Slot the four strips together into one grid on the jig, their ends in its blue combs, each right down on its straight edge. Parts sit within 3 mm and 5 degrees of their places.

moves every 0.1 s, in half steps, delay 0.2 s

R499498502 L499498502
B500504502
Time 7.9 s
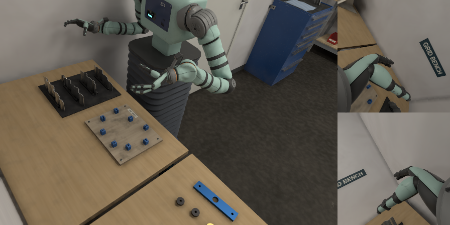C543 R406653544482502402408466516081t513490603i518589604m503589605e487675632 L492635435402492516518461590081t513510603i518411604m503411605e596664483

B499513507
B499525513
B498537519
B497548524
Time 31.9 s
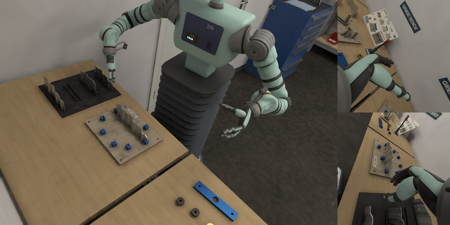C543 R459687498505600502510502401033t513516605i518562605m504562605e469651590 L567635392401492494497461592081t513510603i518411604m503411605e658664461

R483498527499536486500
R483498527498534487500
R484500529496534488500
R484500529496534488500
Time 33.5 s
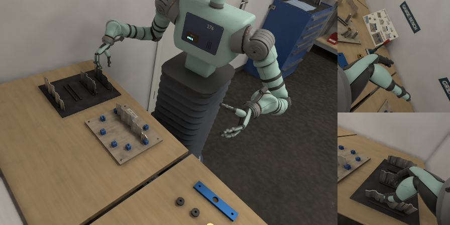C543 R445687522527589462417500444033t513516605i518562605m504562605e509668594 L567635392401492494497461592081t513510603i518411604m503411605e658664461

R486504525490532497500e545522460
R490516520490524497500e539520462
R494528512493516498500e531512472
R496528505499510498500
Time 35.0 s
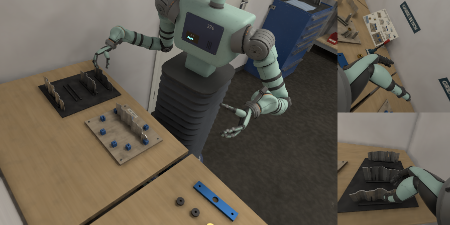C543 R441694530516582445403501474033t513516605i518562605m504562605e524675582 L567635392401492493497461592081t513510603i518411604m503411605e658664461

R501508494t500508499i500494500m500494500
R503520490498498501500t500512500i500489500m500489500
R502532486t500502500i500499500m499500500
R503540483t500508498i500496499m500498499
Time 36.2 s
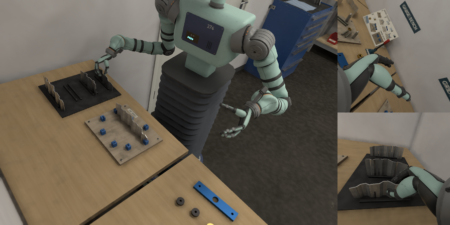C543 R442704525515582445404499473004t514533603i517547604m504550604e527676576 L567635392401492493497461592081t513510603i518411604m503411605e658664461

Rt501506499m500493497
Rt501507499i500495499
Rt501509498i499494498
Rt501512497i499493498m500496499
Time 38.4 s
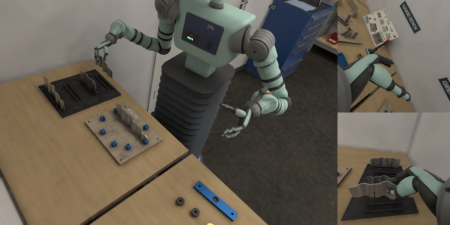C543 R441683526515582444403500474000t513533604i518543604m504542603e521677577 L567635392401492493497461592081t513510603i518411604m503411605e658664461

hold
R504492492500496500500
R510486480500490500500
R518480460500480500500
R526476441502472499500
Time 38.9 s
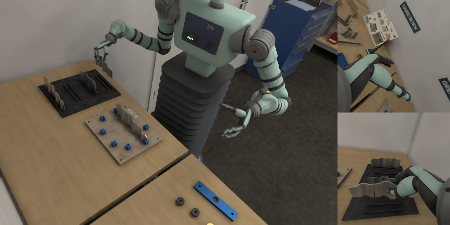C543 R442683525516582444404500473000t513533604i518543604m504542603e521677577 L567635392401492493497461592081t513510603i518411604m503411605e658664461

R532480429502468499500
R533486424500464500500
R535492420500462500500
R537494418500462500500
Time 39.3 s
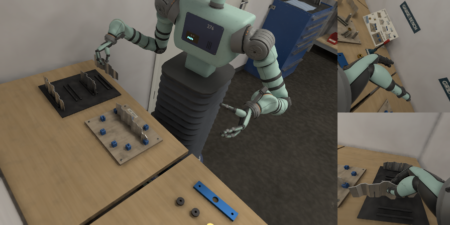C543 R448679513526582449411500455000t513533604i518543604m504542603e514677578 L567635392401492493497461592081t513510603i518411604m503411605e658664461

R537496418498462501500
R535496420498462501500
R535496420500462500500
R537496418500464500500
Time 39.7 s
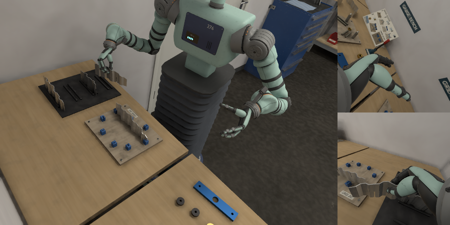C543 R456678496539582459427500432000t513533604i518543604m504542603e504677573 L567635392401492493497461592081t513510603i518411604m503411605e658664461

R537496418500464500500
R537496418499462498500
R537496418498462501500
R540496419498462501500
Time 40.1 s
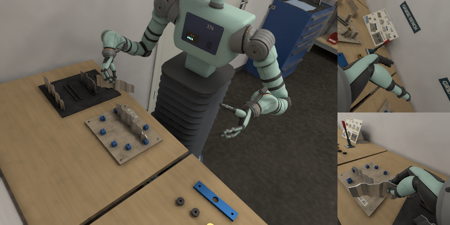C543 R465678478548583471449500414000t513533604i518543604m504542603e492677563 L567635392401492493497461592081t513510603i518411604m503411605e658664461

R540498419498462501500
R538498417498464501500
R538502417498464501500
R540506419500462500500
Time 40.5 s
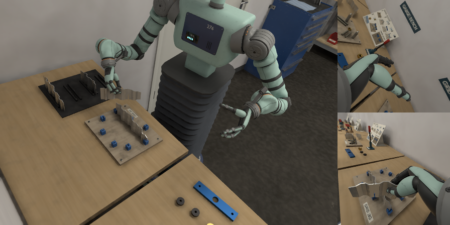C543 R473678461554583486476500403000t513533604i518543604m504542603e483675548 L567635392401492493497461592081t513510603i518411604m503411605e658664461

R540508419499462498500
R538510420497464500500
R537508426497468502500
R534506435498470501500e487460428
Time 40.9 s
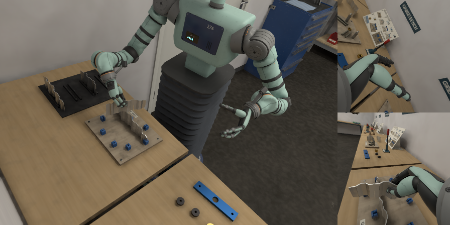C543 R482680443556583503504500400000t513533604i518543604m504542603e477670530 L567635391401492493497461592081t513510603i518411604m503411605e658664461

R526504454498478501500e488466447
R514500472498488501500
R506498488498494501500
R502496499
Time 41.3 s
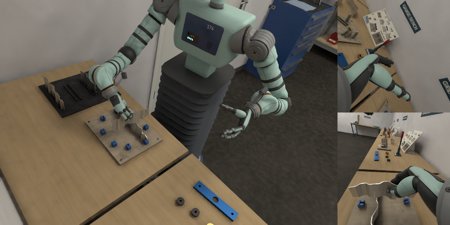C543 R489683429554583515526500403000t513533604i518543604m504542603e474662514 L567635391401492493497461592081t513510603i518411604m503411605e658664461

hold
hold
hold
hold
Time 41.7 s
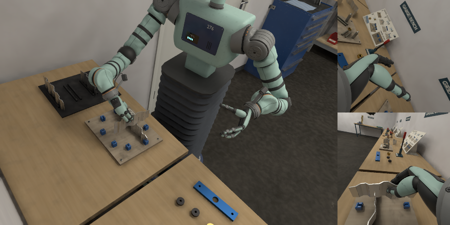C543 R490683427553583516529500404000t513533604i518543604m504542603e474660512 L567635391401492493497461592081t513510603i518411604m503411605e658664461

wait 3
R500506503
R500516503497500500500
R500522503
R500524503
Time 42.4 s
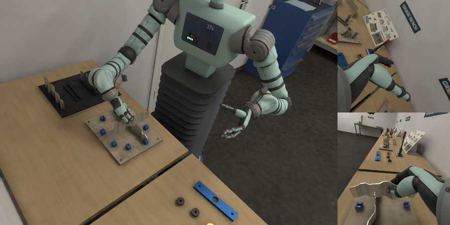C543 R490684427553583515529499404000t513533604i518543604m504542603e475661512 L567635391401492493497461592081t513510603i518411604m503411605e658664461

R500526503
R500526503
R500520503
R500514503
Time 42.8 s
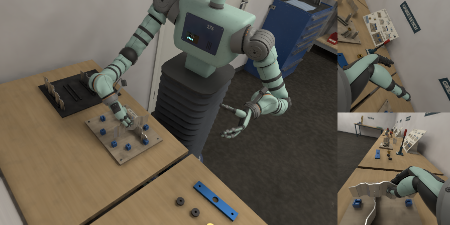C543 R490690427553583515529498404000t513533604i518543604m504542603e476662513 L567635391401492493497461592081t513510603i518411604m503411605e658664461

R500506503
R500500503
hold
hold
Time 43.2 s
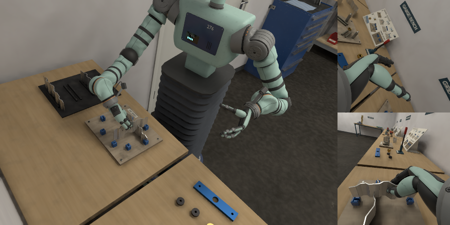C543 R490694427553583515529498404000t513533604i518543604m504542603e477663513 L567635391401492493497461592081t513510603i518411604m503411605e658664461

R500498503
R498502501502500499500
R498504501
R498504501
R500504503
R500504503
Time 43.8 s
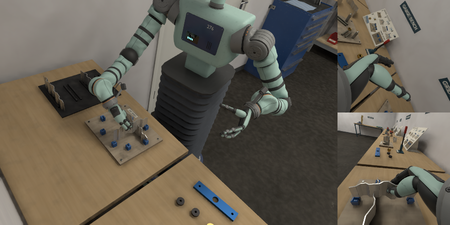C543 R489695427554583515529499404000t513533604i518543604m504542603e477662512 L567635391401492493497461592081t513510603i518411604m503411605e658664461

R500504503502500499500
R500504503502500496500
R498504501502500496500
R497504500503500498500e490488493
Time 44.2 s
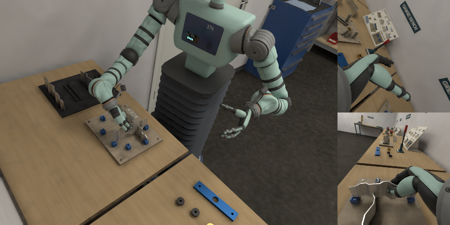C543 R489696427554583516529500404000t513533604i518543604m504542603e477662512 L567635391401492493497461592081t513510603i518411604m503411605e658664461

R497502500503500498500e486488495
R496500501e490492497
R497500502498500501500e494496499
R500502503497500502500
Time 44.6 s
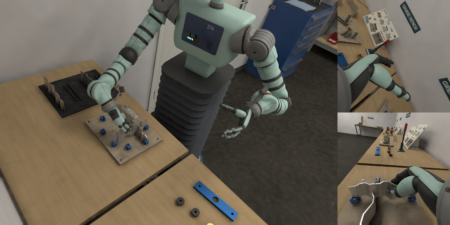C543 R489698427556581518529501404000t513533604i518543604m504542603e476661511 L567635391401492493497461592081t513510603i518411604m503411605e658664461

R502504503495500504500
R502506503
R501508504498500504500
R501510504
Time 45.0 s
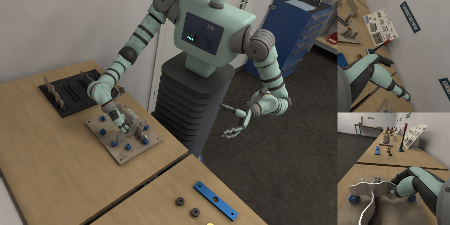C543 R489699427555582516529500404000t513533604i518543604m504542603e476661511 L567635391401492493497461592081t513510603i518411604m503411605e658663461

R501508504498500501500
R501508504498500501500
R501508504
R500508503
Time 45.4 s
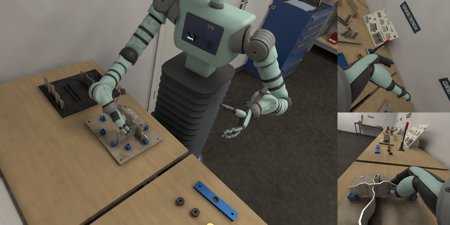C543 R489701427554583515529499404000t513533604i518543604m504542603e477662512 L567635391401492493497461592081t513510603i518411604m503411605e658664461

hold
hold
hold
hold
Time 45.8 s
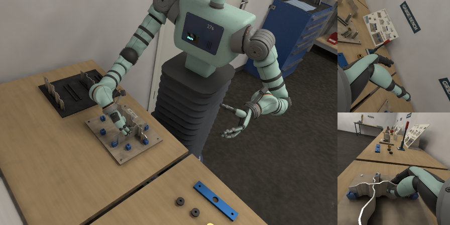C543 R489703427553583515529499404000t514533604i518543604m504542603e477662512 L567635392401492493497461592081t513510603i518411604m503411605e658663461

Rt499503499i500499499m500500499
Rt500501500i500499500m499500500
Rt500499500i500501500m500501500
Ri500501500
Rt500499500i500502500m500502500
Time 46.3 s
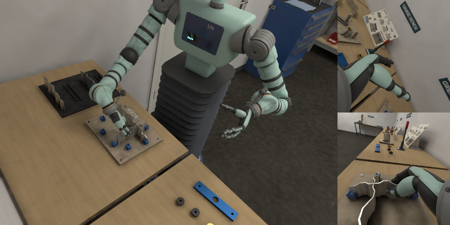C543 R489703427553583515529499404000t514532605i518544604m504543603e477662512 L567635391401492493497461592081t513510603i518411604m503411605e658664461

Rt500498500i500502500m500502500
Rt500494500i500506501m500507501
Rt499489500i500512501m500513502
Rt499488500i500514501m500515502
Rt499491500m500512501
